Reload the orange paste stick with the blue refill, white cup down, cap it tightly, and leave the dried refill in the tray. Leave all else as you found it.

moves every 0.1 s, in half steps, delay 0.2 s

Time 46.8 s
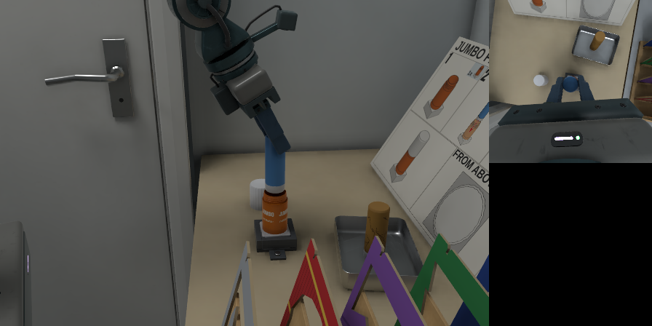C524 R514563411545588513527500404029e411474382

hold
hold
hold
R500520500
R500540500
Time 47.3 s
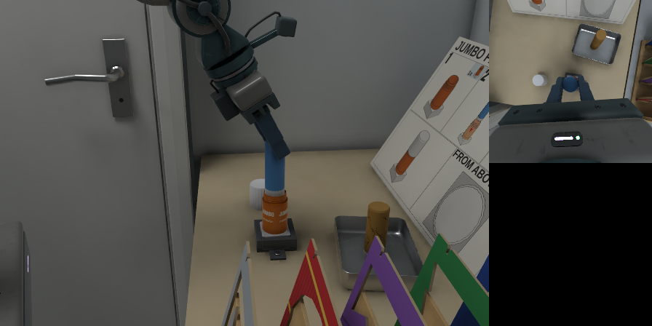C524 R514564411545588513527500404029e412474383

R500556500
R500560500
R500550500
R500532500
R498514498
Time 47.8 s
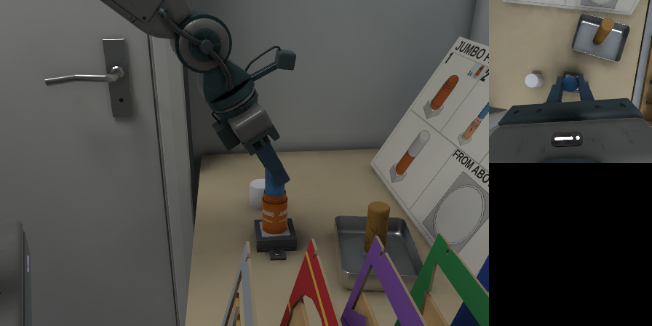C524 R514575411545588513527500404029e417475384

hold
hold
R500502500
hold
hold
R500502500500500500537
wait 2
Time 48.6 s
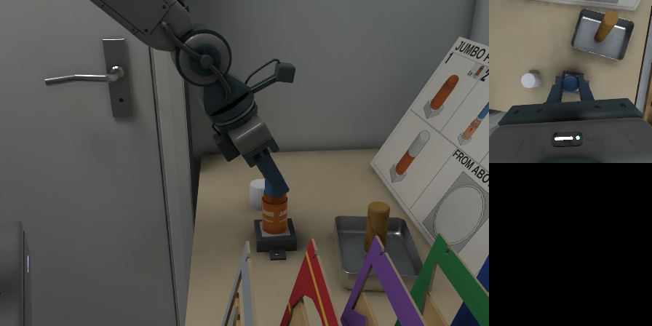C524 R514579411546588513527500404029e419476385

hold
R496490498
R486472497
R478456505496494502500
R473448523488480508500
